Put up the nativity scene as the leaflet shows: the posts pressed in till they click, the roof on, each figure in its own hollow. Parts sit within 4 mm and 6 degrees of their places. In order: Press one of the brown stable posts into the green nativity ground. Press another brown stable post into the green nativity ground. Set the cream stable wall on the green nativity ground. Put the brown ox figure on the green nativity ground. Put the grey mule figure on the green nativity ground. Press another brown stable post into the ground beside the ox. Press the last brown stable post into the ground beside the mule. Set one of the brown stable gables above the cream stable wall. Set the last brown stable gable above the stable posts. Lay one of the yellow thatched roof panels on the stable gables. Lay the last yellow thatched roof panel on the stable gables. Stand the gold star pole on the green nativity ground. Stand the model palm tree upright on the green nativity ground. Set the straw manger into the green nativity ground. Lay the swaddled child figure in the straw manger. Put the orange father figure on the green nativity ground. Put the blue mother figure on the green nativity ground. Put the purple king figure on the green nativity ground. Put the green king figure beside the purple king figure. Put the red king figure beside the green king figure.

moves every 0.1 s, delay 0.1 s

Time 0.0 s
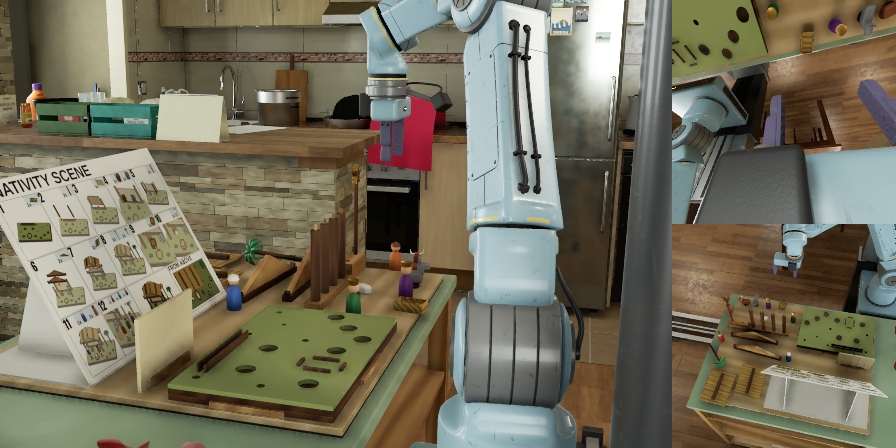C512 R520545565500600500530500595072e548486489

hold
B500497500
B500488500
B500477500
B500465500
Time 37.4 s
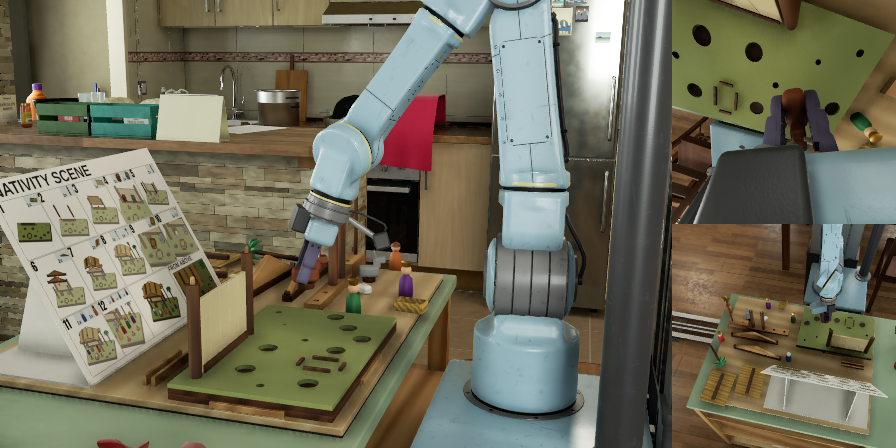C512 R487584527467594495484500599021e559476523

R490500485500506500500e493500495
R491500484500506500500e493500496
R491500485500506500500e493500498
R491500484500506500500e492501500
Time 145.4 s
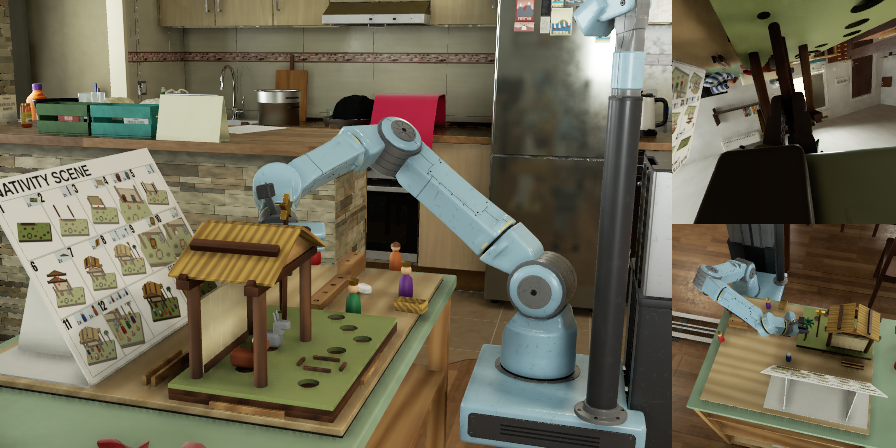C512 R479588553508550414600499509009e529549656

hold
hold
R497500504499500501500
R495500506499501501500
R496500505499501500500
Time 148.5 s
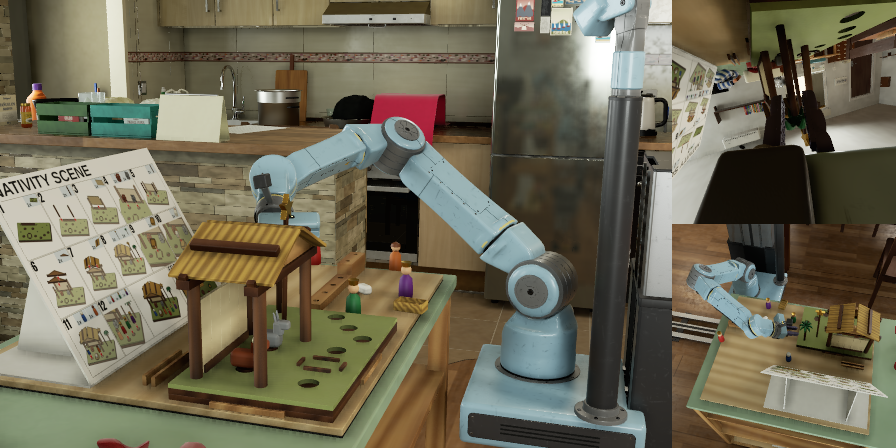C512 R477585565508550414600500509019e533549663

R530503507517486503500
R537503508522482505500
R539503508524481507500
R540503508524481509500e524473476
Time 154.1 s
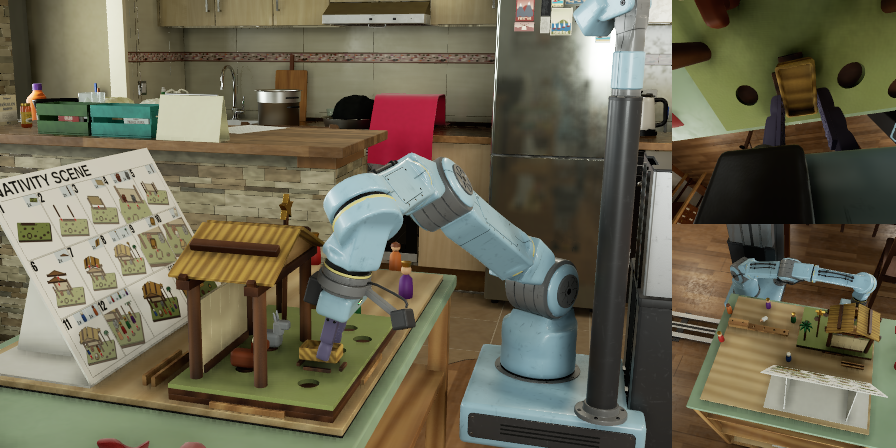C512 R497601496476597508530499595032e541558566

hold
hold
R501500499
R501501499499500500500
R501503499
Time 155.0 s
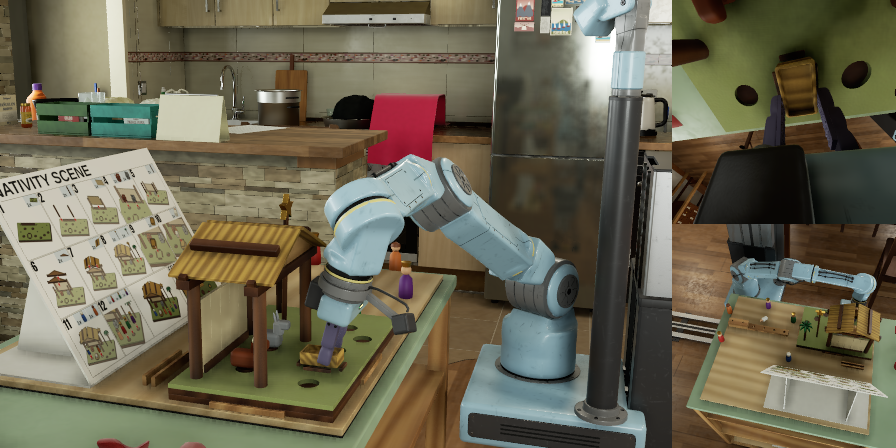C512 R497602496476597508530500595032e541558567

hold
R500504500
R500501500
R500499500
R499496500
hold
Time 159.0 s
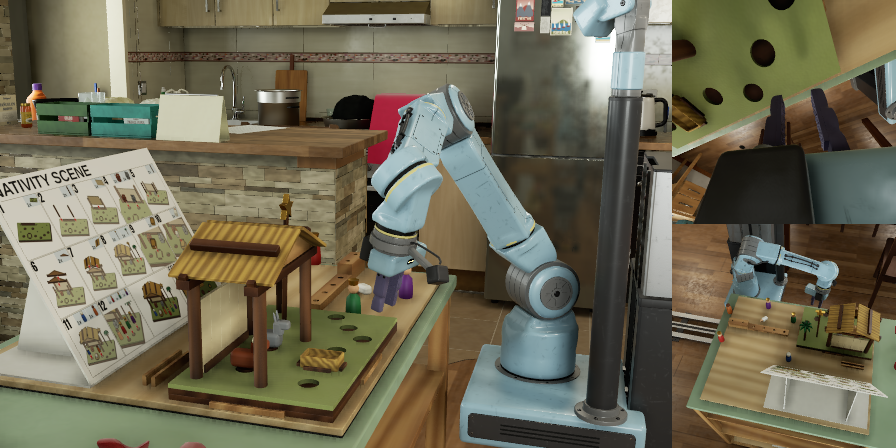C512 R519597541483598512559500581027e550528610

R506500554499510499500e526481538
R502500554499510498500
R498500555500510499500
R495499554500510499500
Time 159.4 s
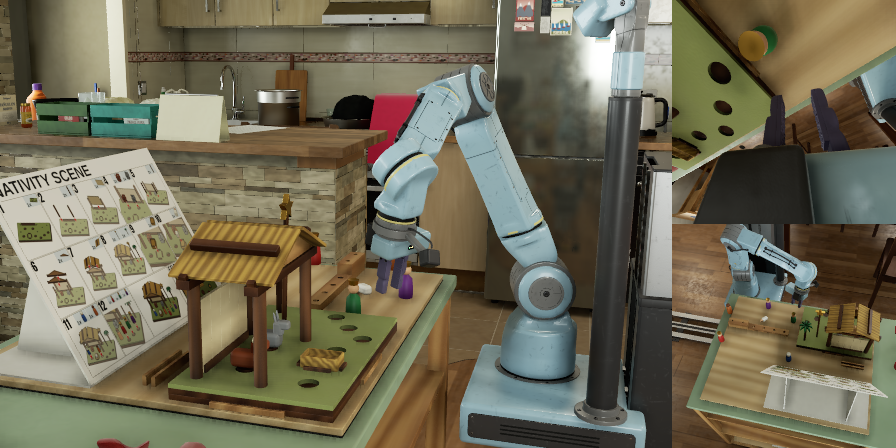C512 R520597565486598514571500570027e564520625

R493499553499510499500e530489520
R489500554499511499500
R487501552500510499500
R488506543500508499500
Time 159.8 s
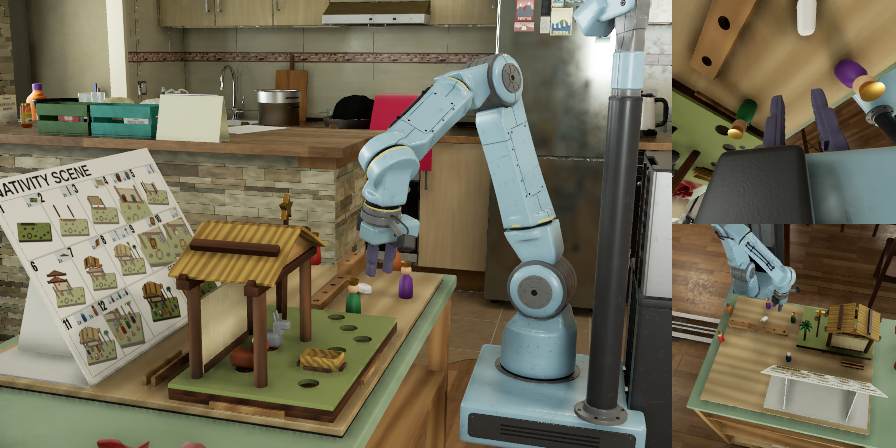C512 R516597588490598514581500559027e576516632

R489512534500507500500
R492514522500505500500
R496511511
R499507504
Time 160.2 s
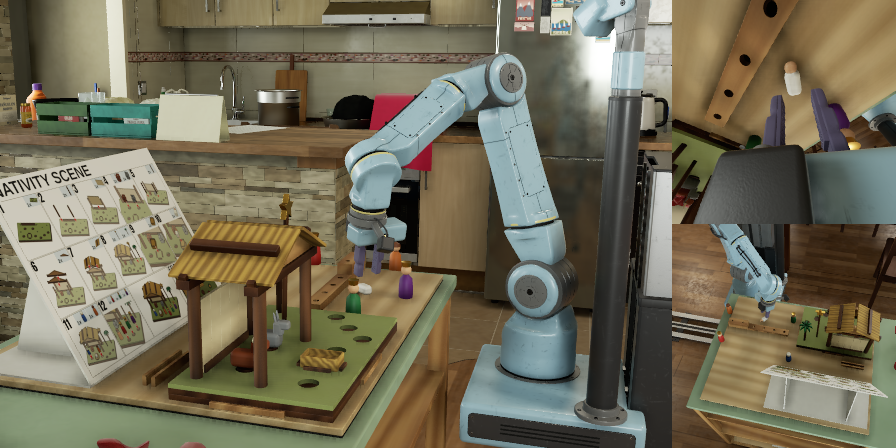C512 R512602598491599514585500553027e575516635

hold
hold
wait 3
R499499499
hold
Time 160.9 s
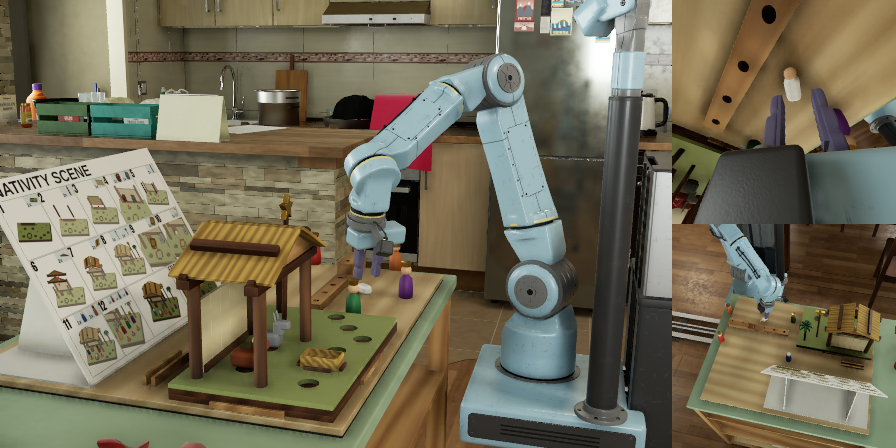C512 R512603599491599515585500553027e575516635

hold
hold
R500505501500501500500
R500509501
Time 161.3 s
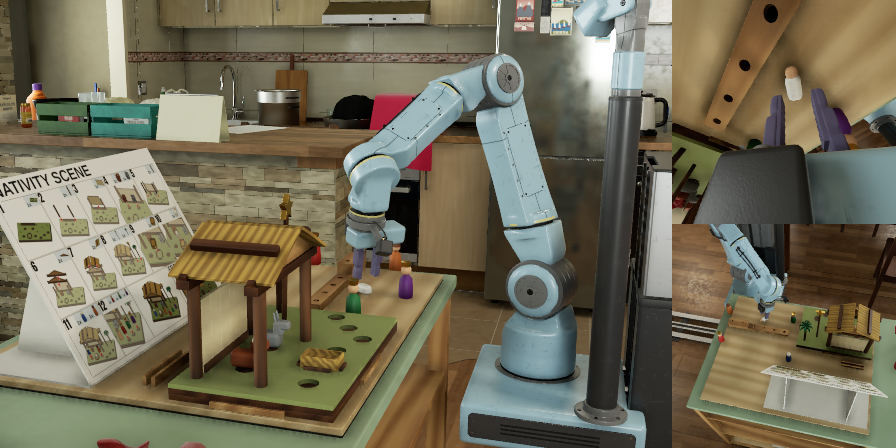C512 R512603599491599515585500552027e574516635

R500511501
R501511500
R501508500e493503504
R501504501
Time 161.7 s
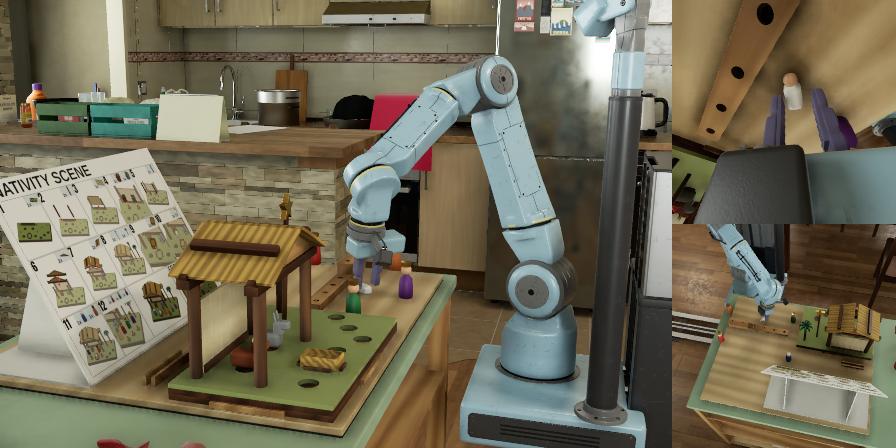C512 R512608599491599515585500552027e571517637

R501502502
hold
hold
R500500500501500500485
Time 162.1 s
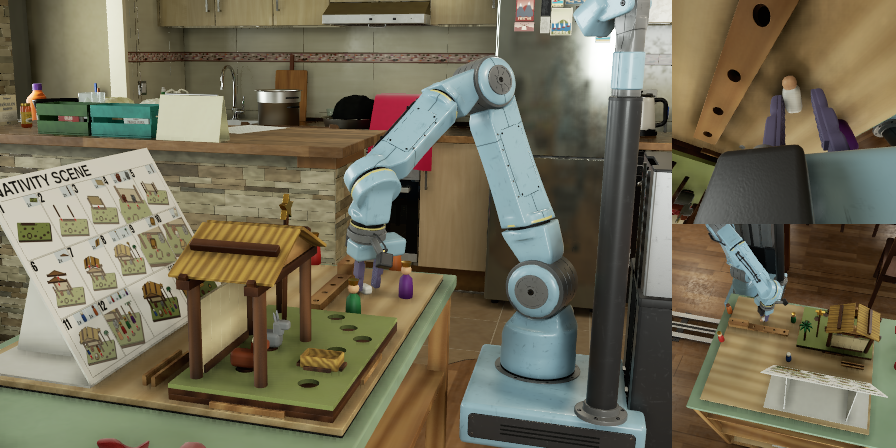C512 R512608599491599515585500552027e571517637

hold
hold
hold
R501499500
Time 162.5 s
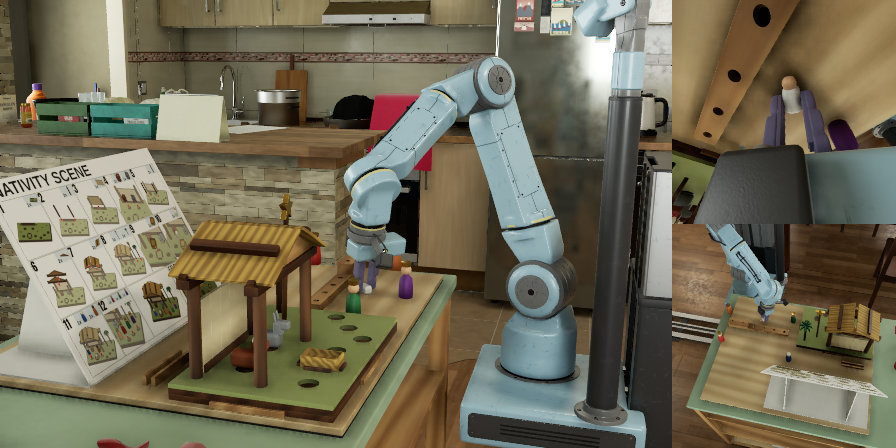C512 R512608599491598515585499552017e571517637

R501495500
R500489498500500500493
R499476490500498500500
R500465481500496500500
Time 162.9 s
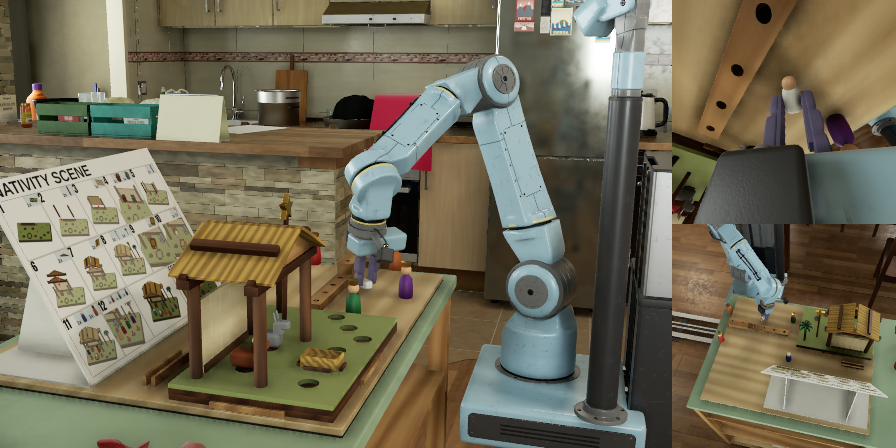C512 R513605598491598515585499552017e573517636

R500463469501494501500
R499469459502492501500
R498481451502491501500e474507492
R499491446502490502500e465511488
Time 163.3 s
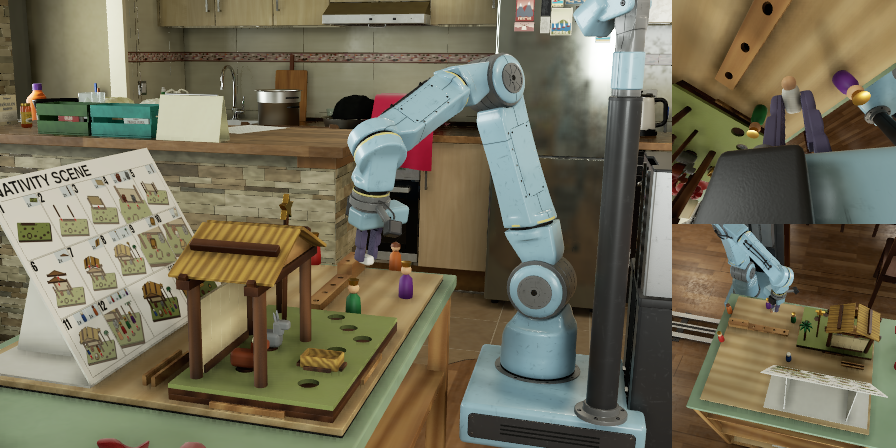C512 R512590583489598516579499561017e574516631

R498498445502489502500e464514481
R498500445501489502500e466515475
R497500444501489502500e468516470
R497500445501489502500e472517465
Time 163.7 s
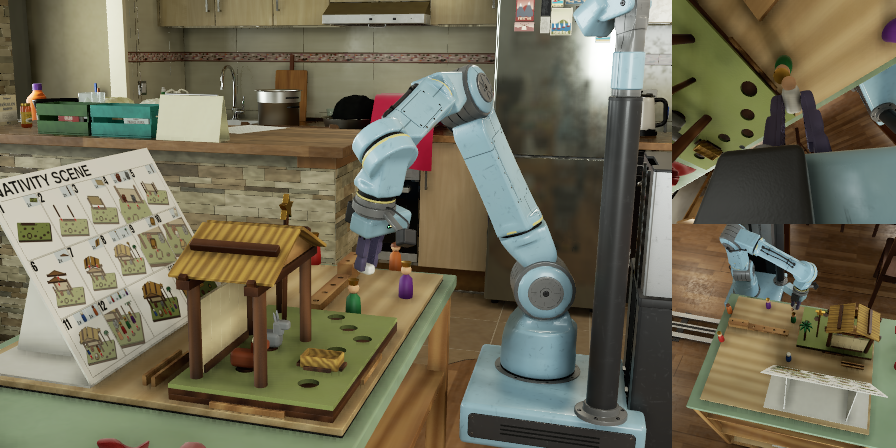C512 R511589559483597517568499573017e559522623

R496500445502489502500e477519461
R495500446502489503500e481520459
R494500445501489503500e484521457
R493500446501489503500e488522455
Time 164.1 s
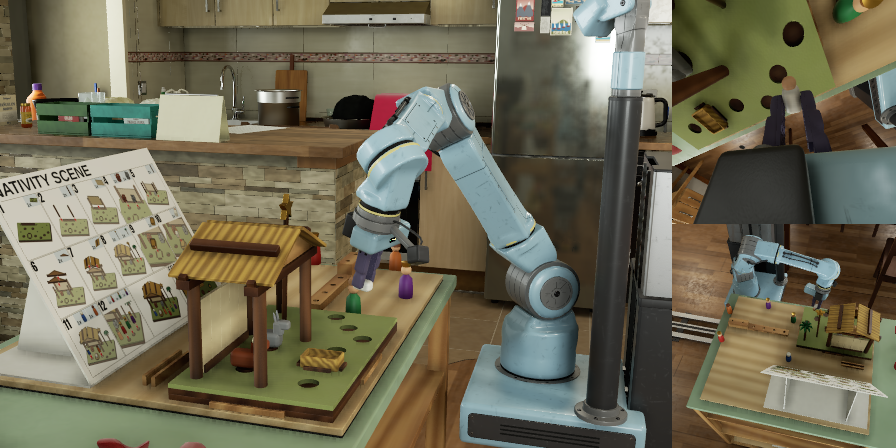C512 R509588532477596516554499584017e546532601

R491500445501489503500e493525452
R489501447500489503500e497527451
R486503450500489502500e498530452
R482507454501490502500e500533453
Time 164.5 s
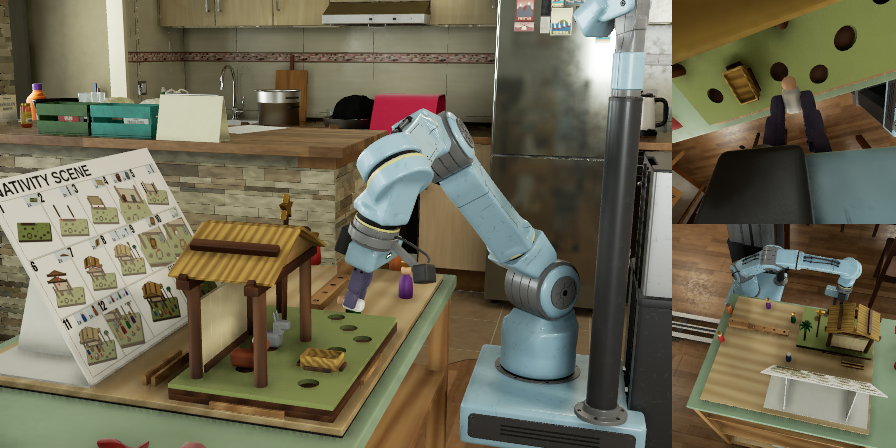C512 R506588511472595513541499591017e544541585

R480515466500492503500e496529464
R482520479500494502500
R486516490
R492510496500499501500
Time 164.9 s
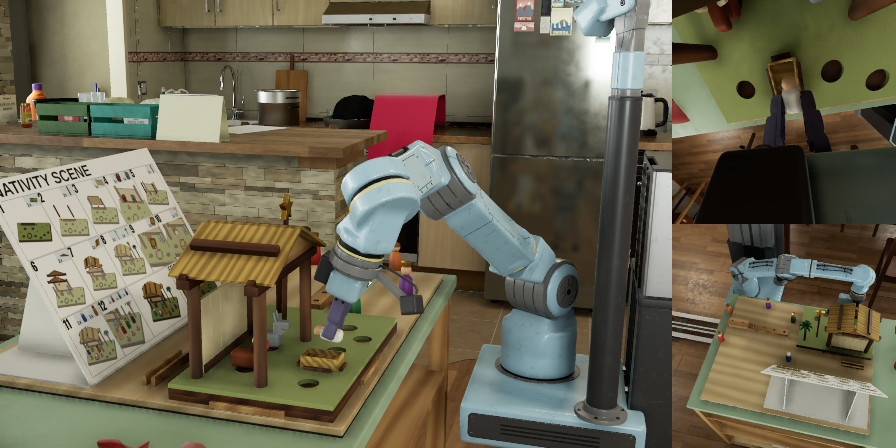C512 R498595498469594511531499595017e543554569

hold
R499502501
hold
hold
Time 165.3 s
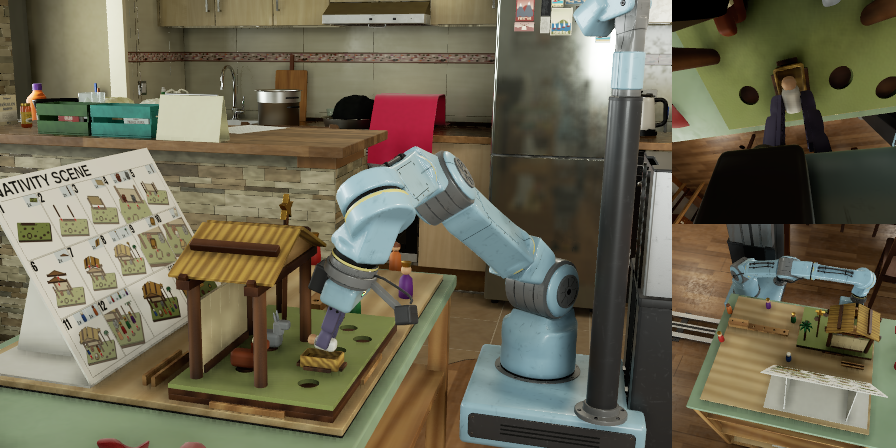C512 R497597498468594511530500595017e542556568

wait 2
Re505497499
Re508494497
Re509494497
Re509495497
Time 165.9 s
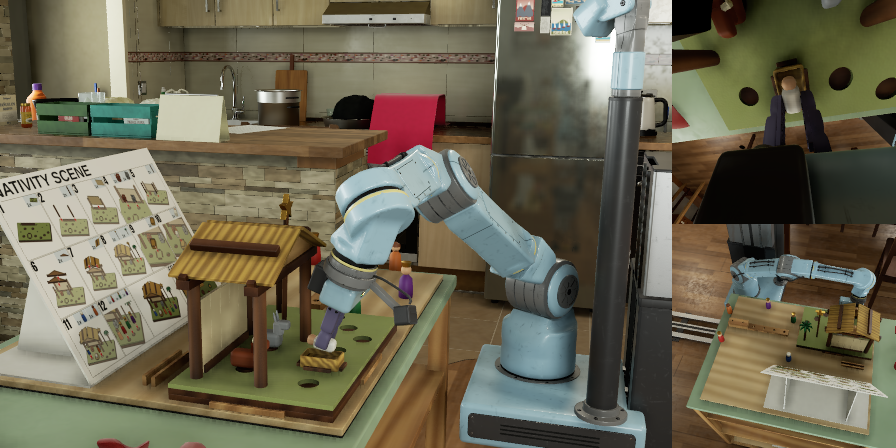C512 R497597498468594511530500595017e544555568

Re509495497
R500499499e508497497
Re505498498
hold
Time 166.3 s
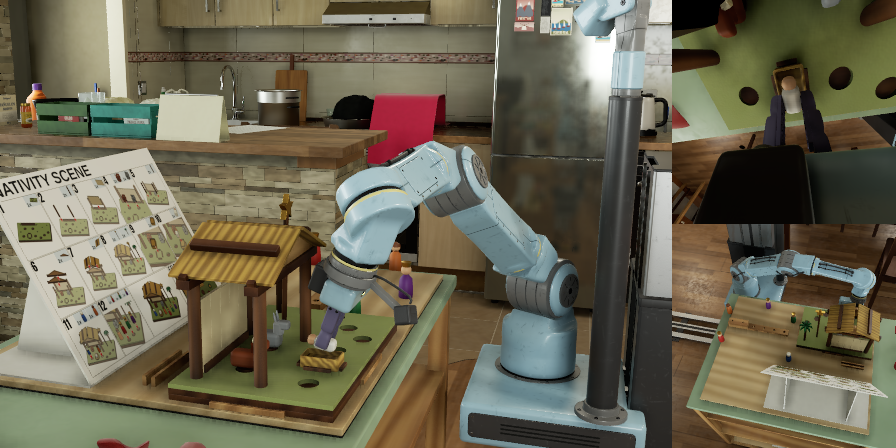C512 R497597497468594511530500595017e548553566

hold
hold
R500502500500499500500
R500504500499499500500
R500505500
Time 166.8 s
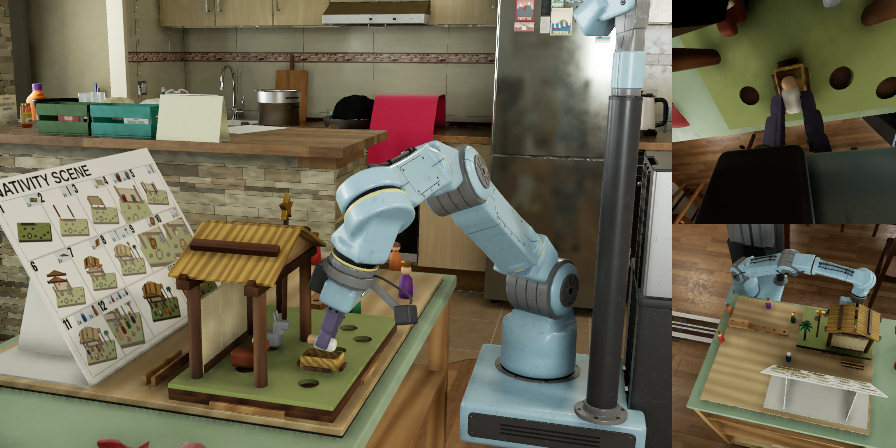C512 R497597497468594510530500595017e548552566

R499505500500499500509
R500504500
R500503500
R500502500500500500508
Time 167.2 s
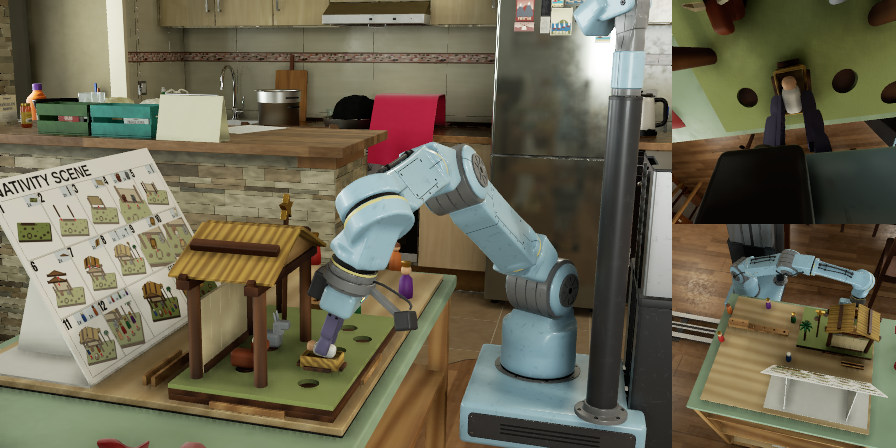C512 R497599497468594510529500596018e547552567

R500503500
R500502500
R500502500500500500510
hold
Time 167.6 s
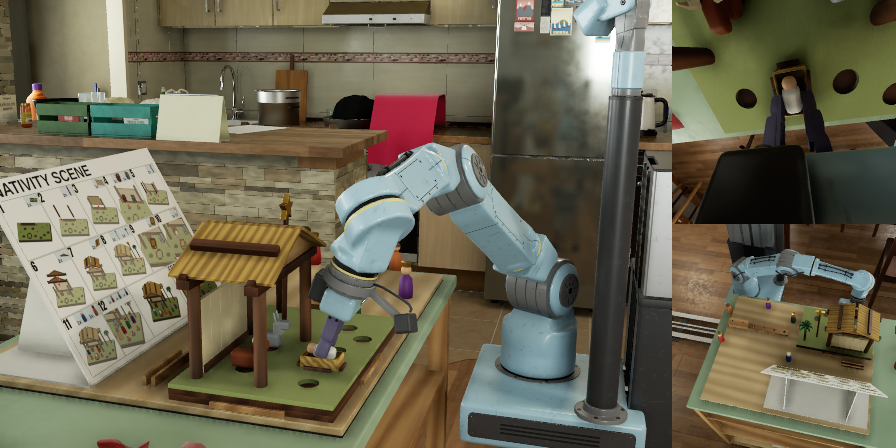C512 R497600497468594510529500596018e547552567

hold
hold
R500501500
R499500499
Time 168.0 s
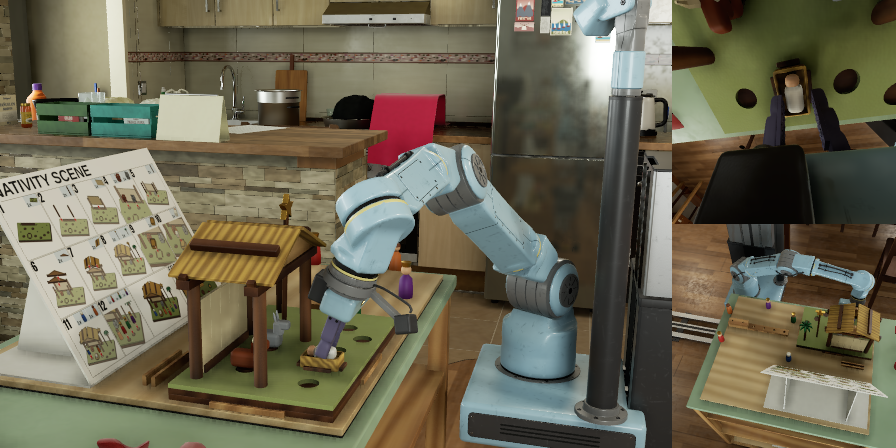C512 R497600497468594509529500596028e547552567

R499498497
R500494498
R501488502
R504479511500498500500
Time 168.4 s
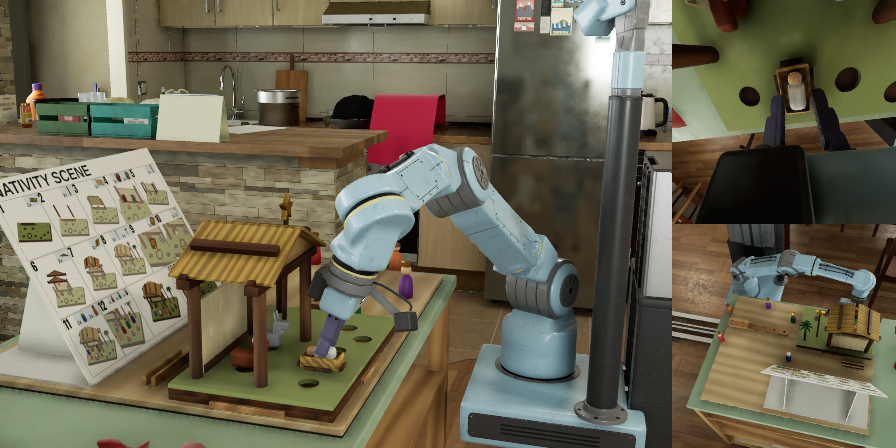C512 R497597497468594510529500596028e548552566

R508473519500495500507
R512479529500492501500
R515489535500490501500
R517495540500489500500
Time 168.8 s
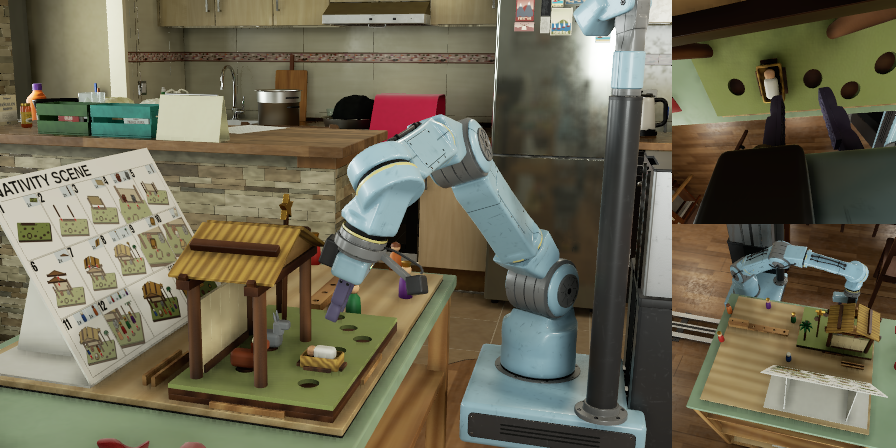C512 R501589509466594506518500598035e551538581

R520498544500488500500
R520499548500487501500
R519499549500487501500e525472548
R518500549501487500500
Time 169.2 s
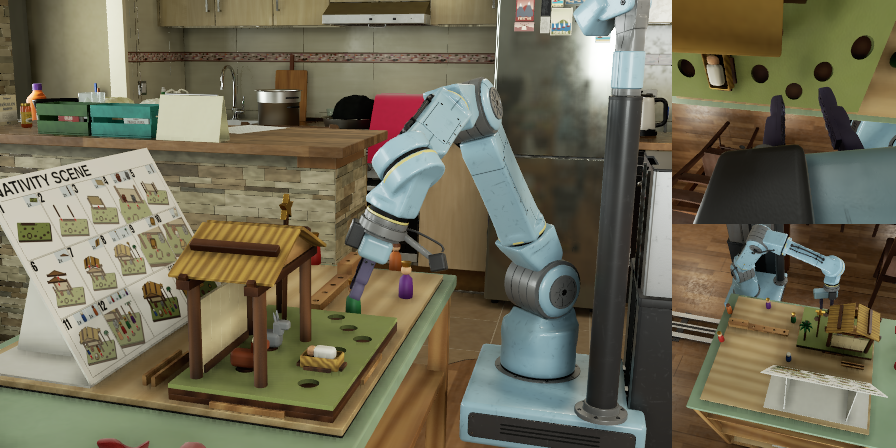C512 R509588526464593499501501600035e558527597

R518500549501487500500
R518499548500488501500
R516499550500487501500
R514499548500487500500
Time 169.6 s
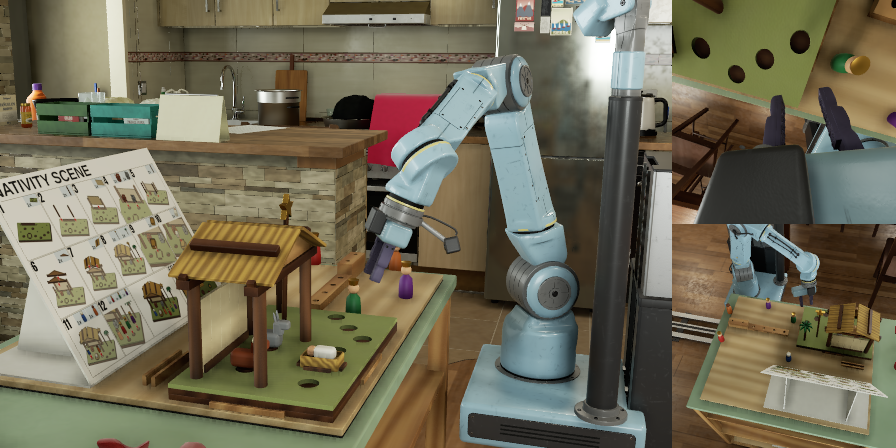C512 R517588549463593492481501598035e575516615

R513500546500488500500
R513500546500489501500
R513500545501489501500e549499501
R512499545501488501500
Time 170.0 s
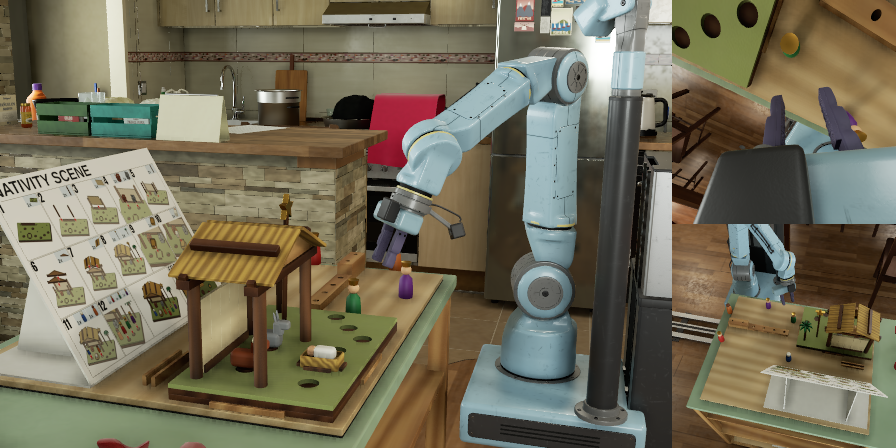C512 R522589569464592486464500593035e601512620

R511499547500487500500
R510500549500487500500
R510501550500487501500
R511500551500487501500
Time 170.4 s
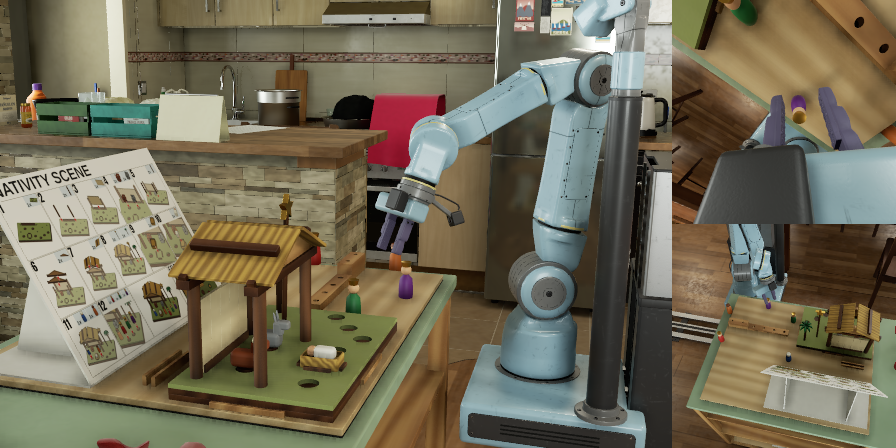C512 R528588593467592478445500583035e619513623

R509500551500487501500
R508500551500487501500
R507500551500487500500
R507501551500487500500
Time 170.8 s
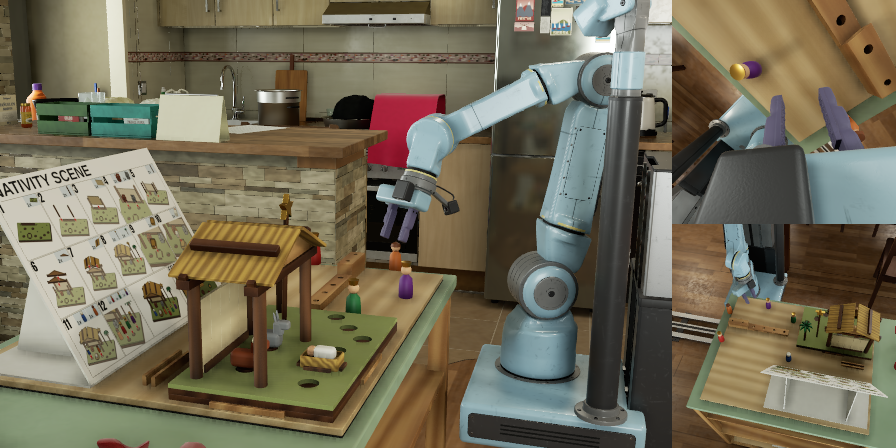C512 R532588616471591470430500571035e623514628

R506501551501487501500
R505502547501488501500
R503509539500490500500
R502515530500492500500
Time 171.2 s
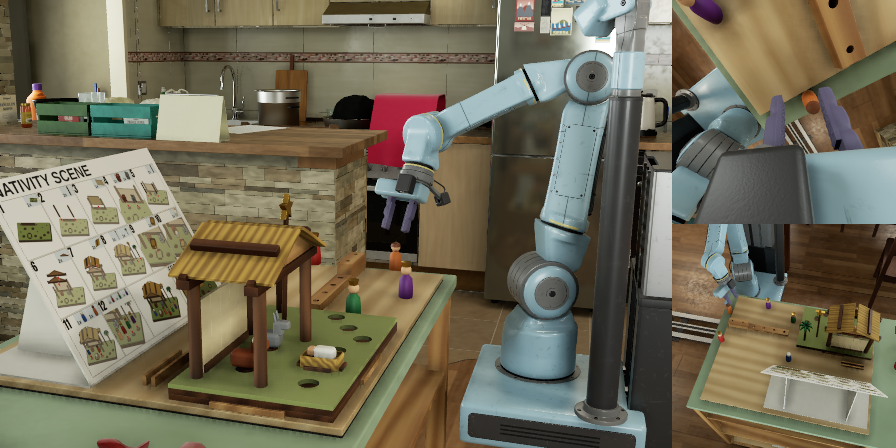C512 R534589634475590466419499559035e621514631

R502514518
R501509508501498500500
R500504502
hold
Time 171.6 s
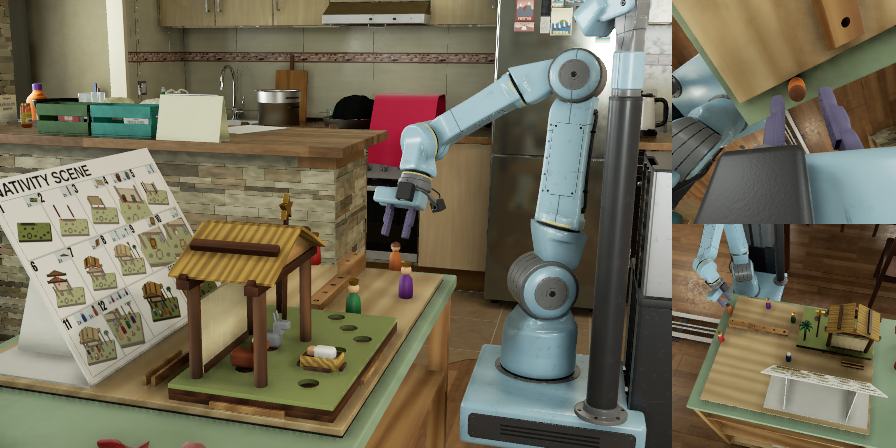C512 R534594641477591465416499554035e614513632

R500500500
hold
R500501500
R500507499500500499500
R500515499
R500523499
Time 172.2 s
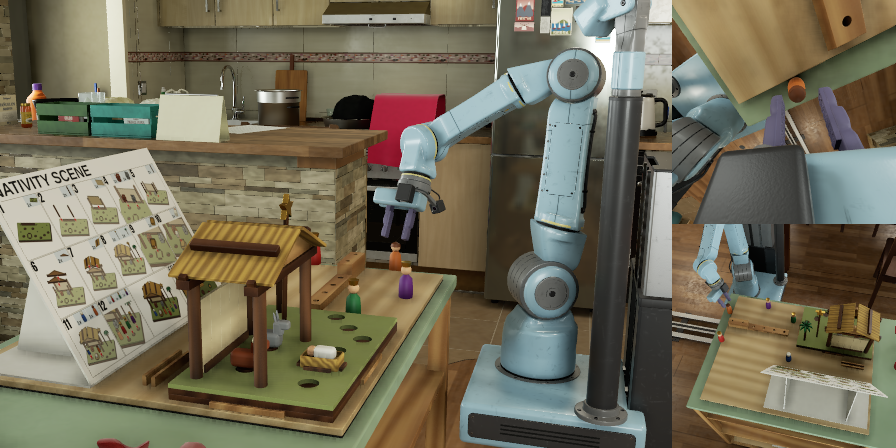C512 R534597641477591465416500554035e612512632

R500526500
R500525500
R499521500
R499513501
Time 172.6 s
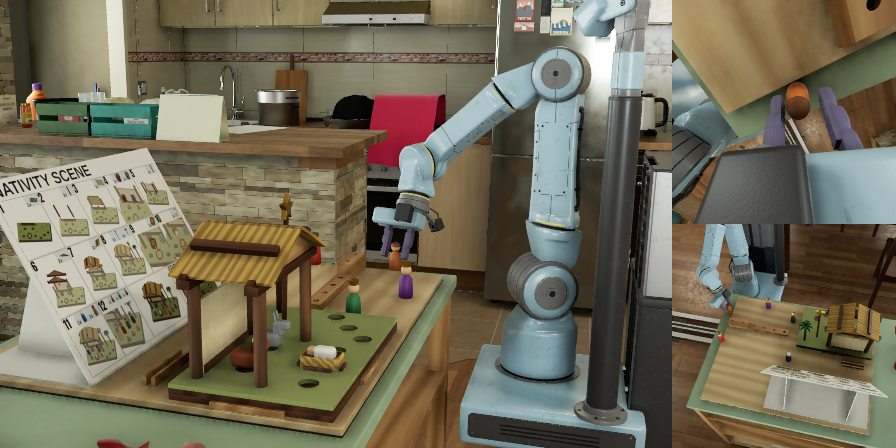C512 R534607641478591464416500554035e604512631

R498507501
hold
hold
R500500500500500500484
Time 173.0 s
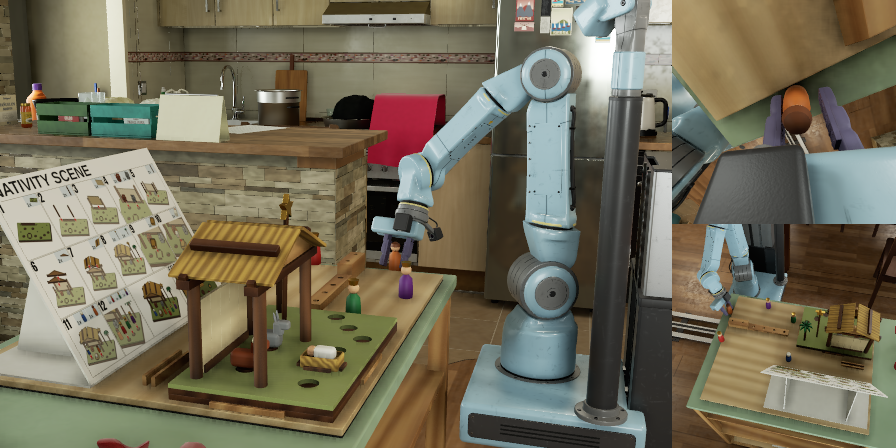C512 R534610641478591465416500554035e602512631

hold
hold
hold
hold
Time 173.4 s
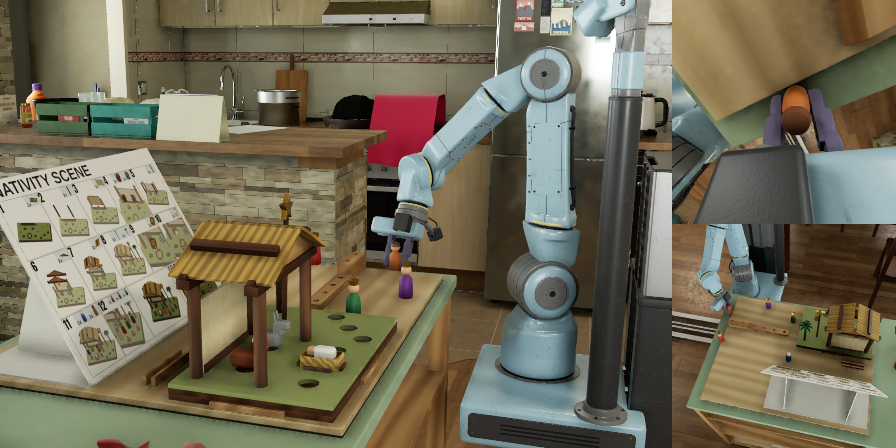C512 R534610641478591465416500554024e602512631

R500497500
R500493500500500500491
R500482495500501500500
R499467487499503500500
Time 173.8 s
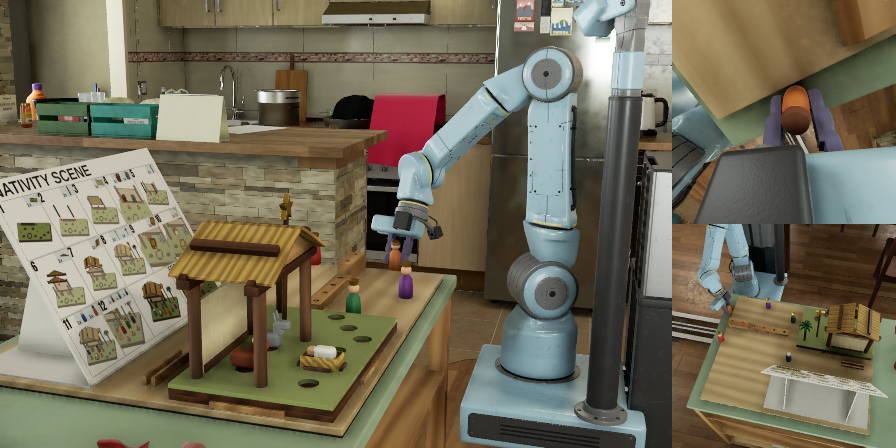C512 R534608641478591465416500554024e606512631

R499460477500504500500
R498460469500505500500
R497465461499506500500
R496471454499507500500
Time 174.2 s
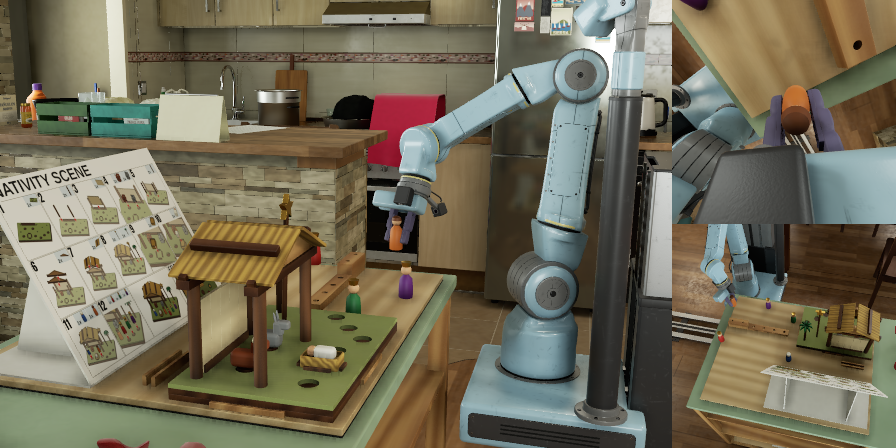C512 R533593632475591466419500559024e618513631

R495482450500508500500
R494492447500509500500
R492498447499509500500
R491500447499509500500
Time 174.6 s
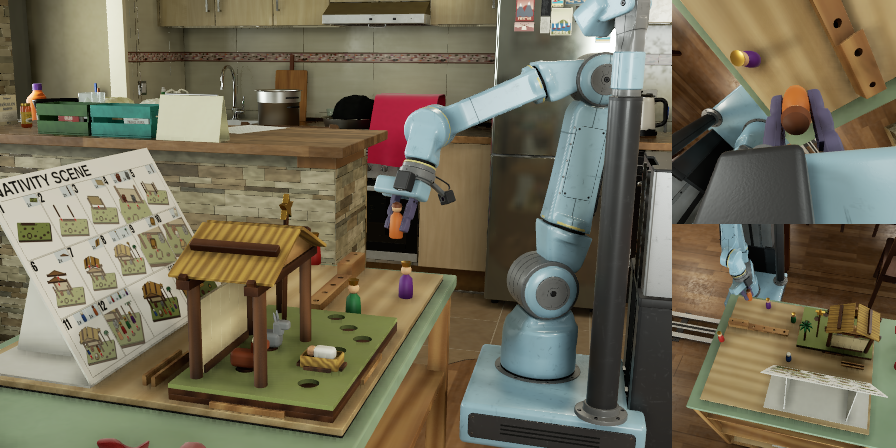C512 R531584607471591470428500569024e623514628

R491500446499509500500
R490500446499509500500
R488500447499509500500
R487500448500509500500
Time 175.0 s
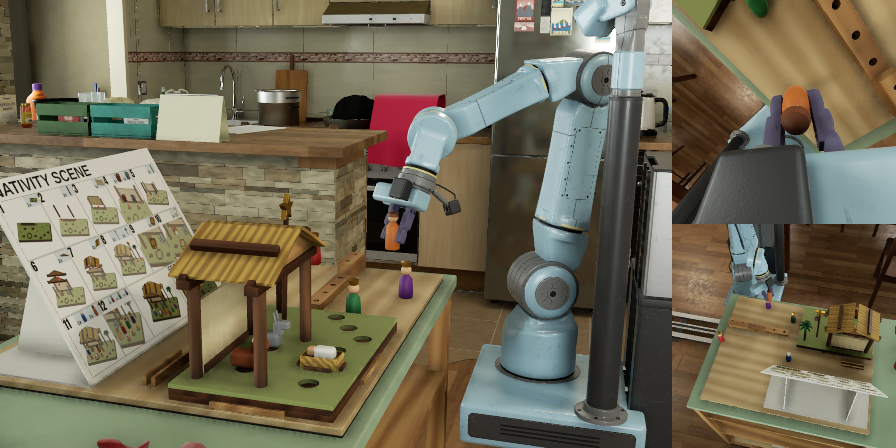C512 R526584584468591474438500578024e614513624

R487500447500509500500
R486500448499510500500
R485500448499510500500
R484500448499509500500
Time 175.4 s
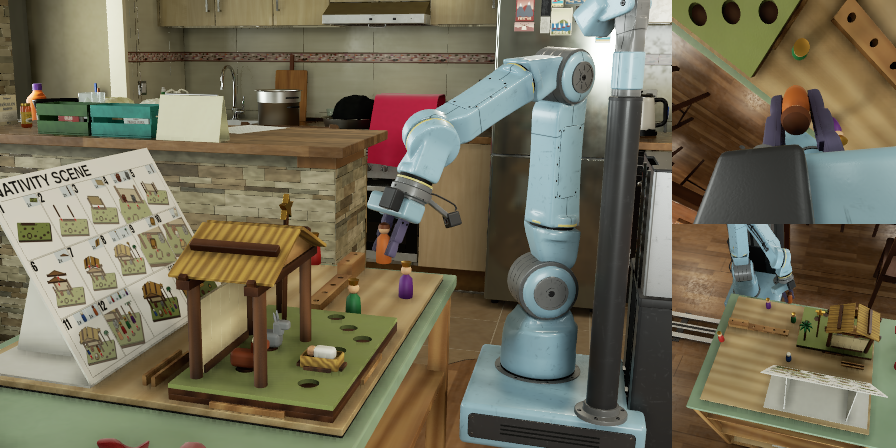C512 R521584561464591479449500586024e596512620

R482500449500509500500
R481500449500509501500
R481503449500509501500
R481506451499509500500
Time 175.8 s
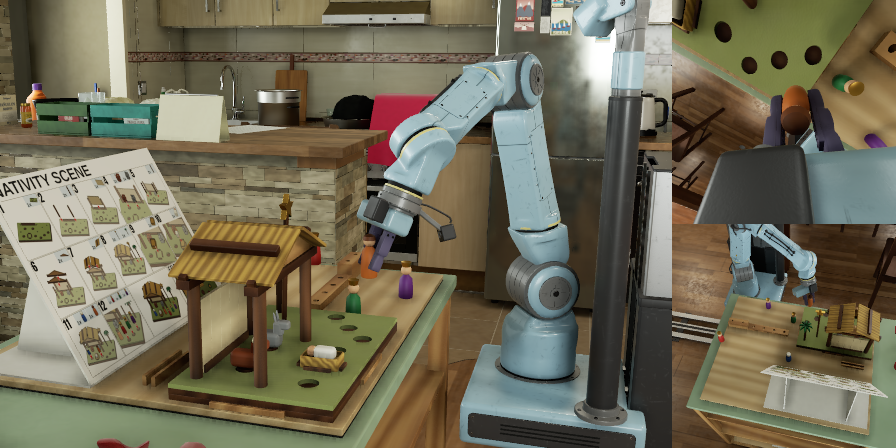C512 R513584538462591484461500592024e572518611

R480515453499509500500
R481525459500508501500
R484530465500507501500
R487529473500505500500
